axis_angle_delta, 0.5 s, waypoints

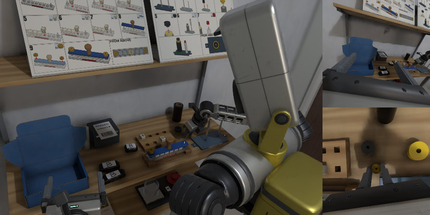R 484 -284 17, 38 -2 -93, -4 -100 0, 25. L 326 360 262, 89 -44 -7, -45 -89 -4, 110. Base. Camera -123 526 774, 60 -60 -52, -66 -75 9

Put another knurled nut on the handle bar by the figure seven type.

right position: 0.0 0.3 2.1; rotation: 0.71 -0.12 0.69 0.7; gripper: 0.0
left position: 0.2 -0.7 -0.3; rotation: 0.71 0.13 -0.69 2.2
base: 0.0 0.0 0.0
